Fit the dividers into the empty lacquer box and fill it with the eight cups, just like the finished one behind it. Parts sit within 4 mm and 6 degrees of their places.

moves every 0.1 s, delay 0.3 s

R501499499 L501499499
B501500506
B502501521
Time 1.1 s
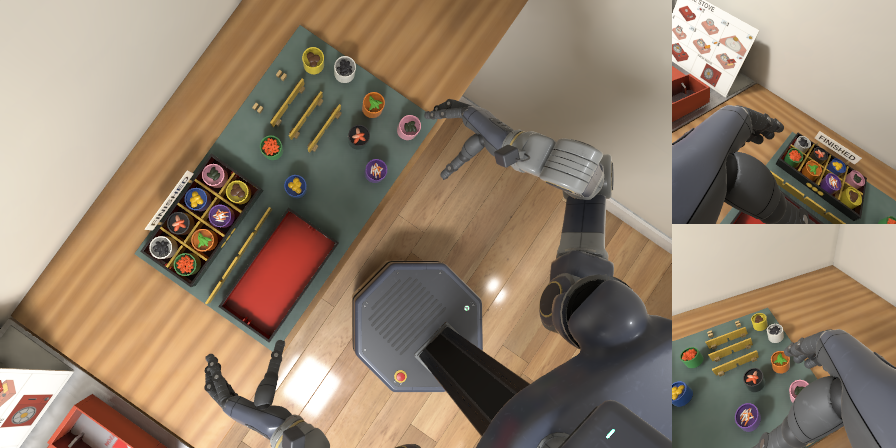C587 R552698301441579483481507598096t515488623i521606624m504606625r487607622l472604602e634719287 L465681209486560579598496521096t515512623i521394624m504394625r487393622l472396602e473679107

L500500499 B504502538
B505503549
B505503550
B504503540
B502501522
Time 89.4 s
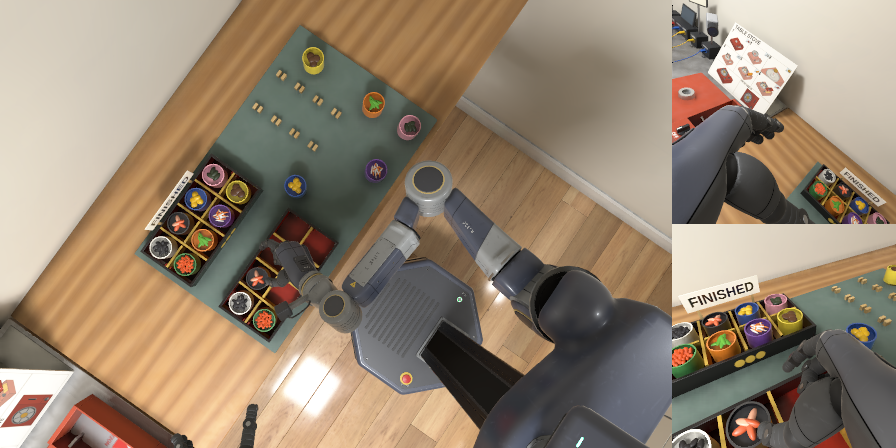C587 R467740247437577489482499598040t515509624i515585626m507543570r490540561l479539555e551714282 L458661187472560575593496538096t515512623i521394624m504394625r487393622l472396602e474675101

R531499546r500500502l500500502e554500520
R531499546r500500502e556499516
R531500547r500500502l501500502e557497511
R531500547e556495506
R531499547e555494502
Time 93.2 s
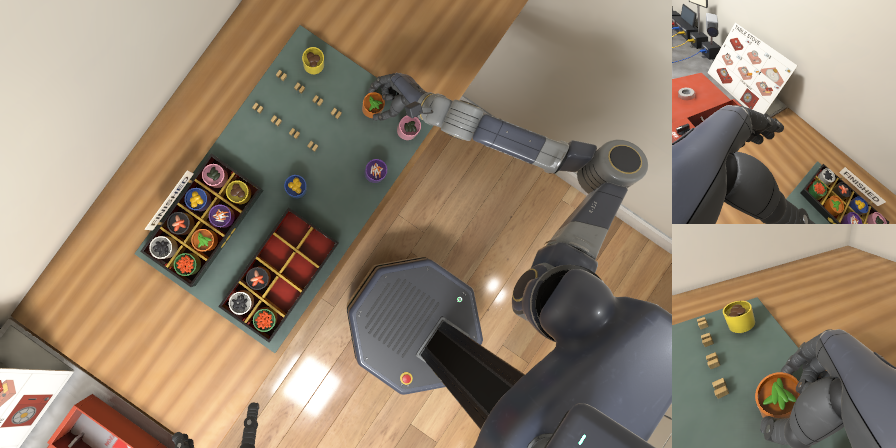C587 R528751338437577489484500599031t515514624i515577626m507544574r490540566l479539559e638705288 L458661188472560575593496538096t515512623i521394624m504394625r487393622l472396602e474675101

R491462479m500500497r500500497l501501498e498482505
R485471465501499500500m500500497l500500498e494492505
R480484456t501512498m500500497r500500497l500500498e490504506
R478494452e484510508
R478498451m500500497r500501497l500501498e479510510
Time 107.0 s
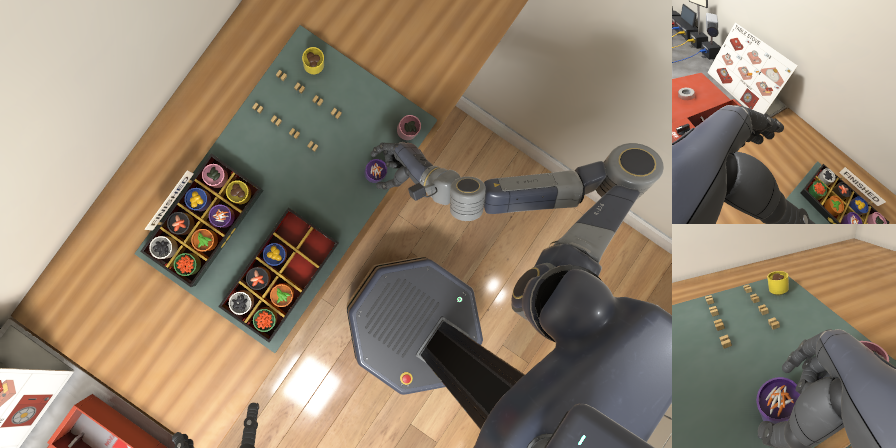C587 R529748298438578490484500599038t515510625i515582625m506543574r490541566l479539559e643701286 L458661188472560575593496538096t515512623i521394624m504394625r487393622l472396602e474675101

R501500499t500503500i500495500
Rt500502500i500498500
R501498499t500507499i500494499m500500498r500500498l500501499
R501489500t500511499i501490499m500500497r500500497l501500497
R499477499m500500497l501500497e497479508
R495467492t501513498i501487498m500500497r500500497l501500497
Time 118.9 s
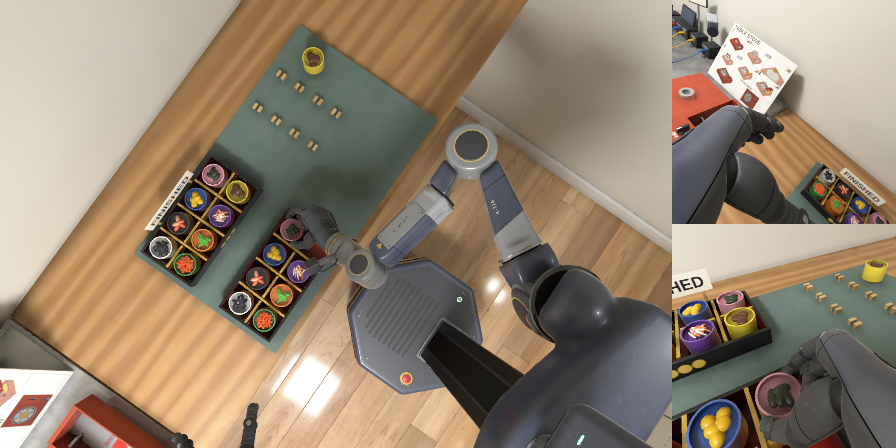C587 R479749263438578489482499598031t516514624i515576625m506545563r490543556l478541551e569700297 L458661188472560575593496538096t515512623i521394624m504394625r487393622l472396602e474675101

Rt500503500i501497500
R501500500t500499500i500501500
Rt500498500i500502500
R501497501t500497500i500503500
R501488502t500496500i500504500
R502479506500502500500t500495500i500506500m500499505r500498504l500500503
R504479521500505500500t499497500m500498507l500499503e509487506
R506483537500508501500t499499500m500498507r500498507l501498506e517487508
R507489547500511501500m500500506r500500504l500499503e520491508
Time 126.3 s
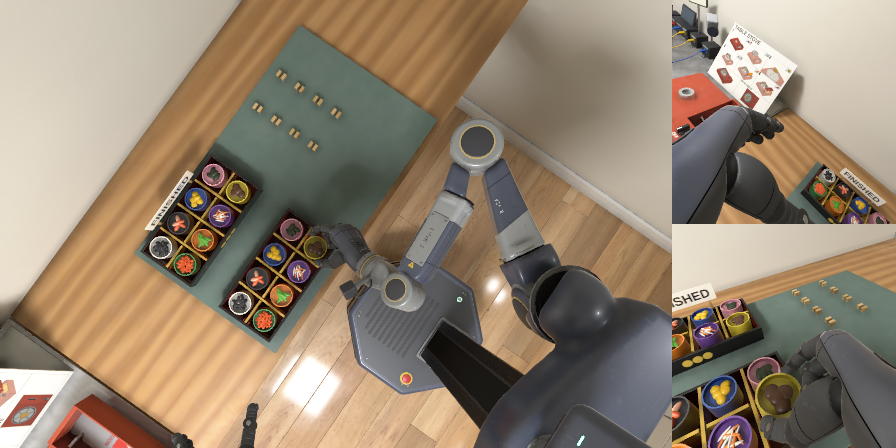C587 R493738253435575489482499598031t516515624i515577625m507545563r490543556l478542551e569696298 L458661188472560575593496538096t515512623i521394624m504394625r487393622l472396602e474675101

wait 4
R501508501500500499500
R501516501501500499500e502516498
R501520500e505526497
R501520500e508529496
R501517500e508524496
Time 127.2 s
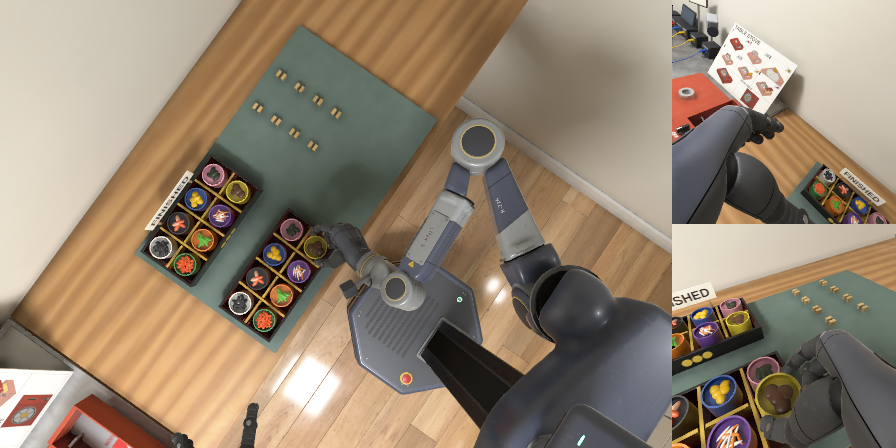C587 R493739253435575488482500598031t516515624i515577625m507545563r490543556l478542551e570696298 L458661188472560575593496538096t515512623i521394624m504394625r487393622l472396602e474675101

R501514500e506517497
R501507500e503509498
hold
Rt499512498
hold
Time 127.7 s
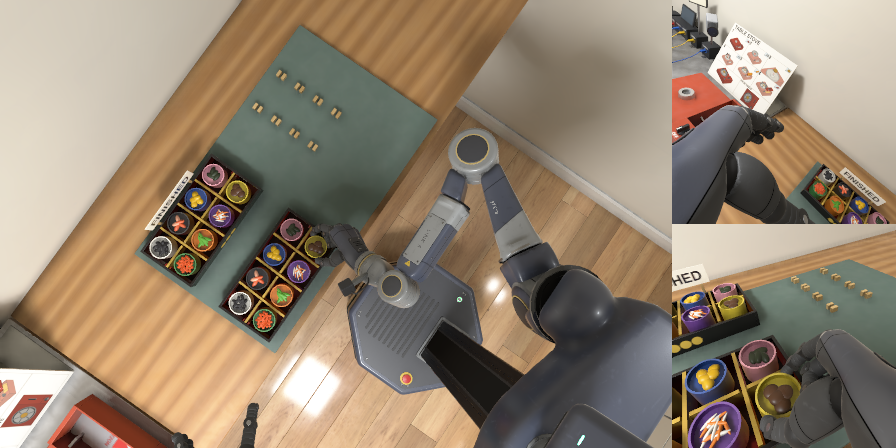C587 R493749253435576489482499598031t516515624i515577625m507545563r490543556l478542551e573709296 L458661188472560575593496538096t515512623i521394624m504394625r487393622l472396602e474675101

Rt499509499i500491499
Rt500503500i500497500
Rt500499500i500501500
R501499500t500498500i500502500
R501497500t500497500i500503500
R501489500t500496500i500504500
R502480500t499496500i500505500m500499505r500498504l501498502
R507470502i500504500m500500506r500499504l501498505e502487505
R513464505m500500506r500498507l500499504e507482508
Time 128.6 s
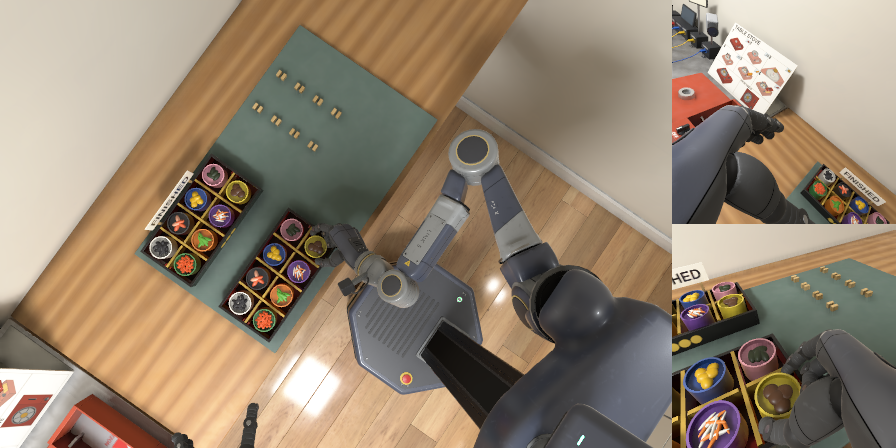C587 R493749253436576489482499598035t516513624i515579625m507545563r490543556l478542551e573710296 L458661188472560575593496538096t515512623i521394624m504394625r487393622l472396602e474675101

R520463509m500500506l500499502e516482510
R526464512m500499505r500500503l500500502e524484511
R529468513r500500502e528486510
R528472513r500500502l500500502e530488508
R522478511m500500501r500500502e527492506
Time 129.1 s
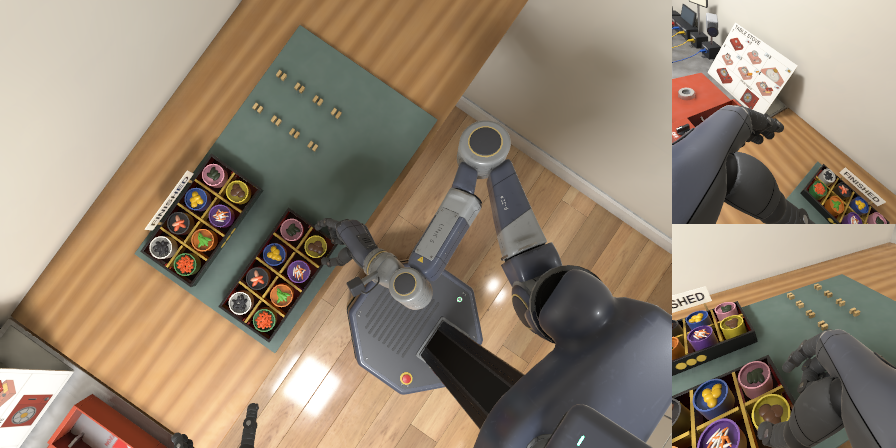C587 R498733256435576489482499598041t515509624i515584625m507545570r490540563l478540555e576703299 L458661188472560575593496538096t515512623i521394624m504394625r487393622l472396602e474675101

R516485507r500500502l500500502e519494503
R508492503l501500502
hold
R501500500
hold
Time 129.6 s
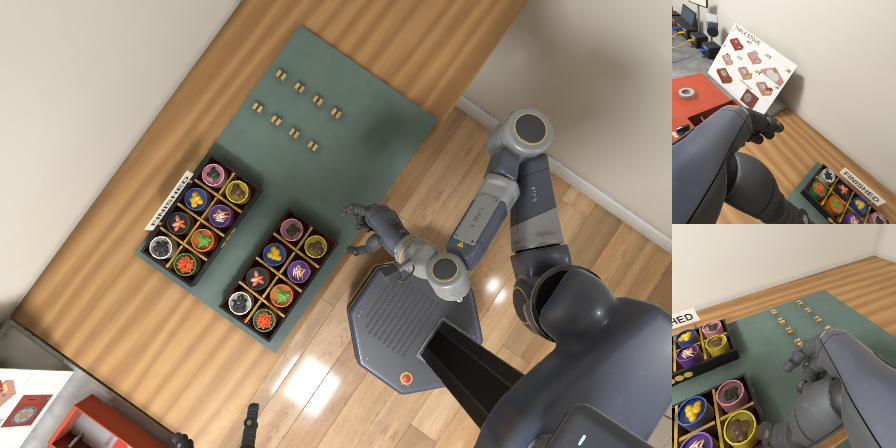C587 R511720261435576489482499598041t515508624i515584625m506544574r490541566l478539558e591697303 L458661188472560575593496538096t515512623i521394624m504394625r487393622l472396602e474675101

hold
hold
hold
hold
hold
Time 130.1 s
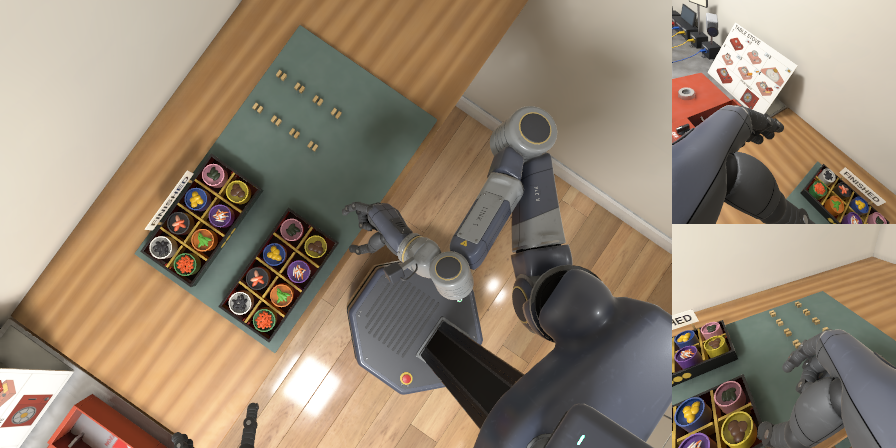C587 R511719262435576489482499598041t515508624i515584625m506544574r490541566l479539559e592697303 L458661188472560575593496538096t515512623i521394624m504394625r487393622l472396602e474675101

hold
hold
hold
hold
hold
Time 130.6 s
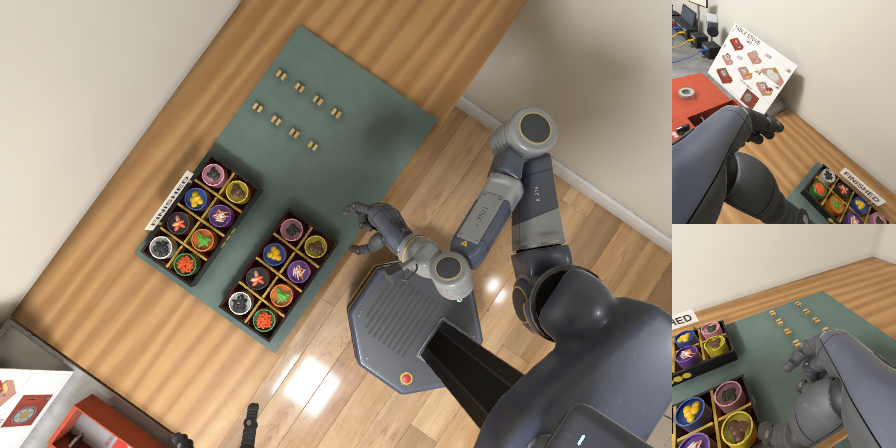C587 R511719262435576489482499598041t515508624i515584625m506544574r490541566l479539559e591697303 L458661188472560575593496538096t515512623i521394624m504394625r487393622l472396602e474675101

done
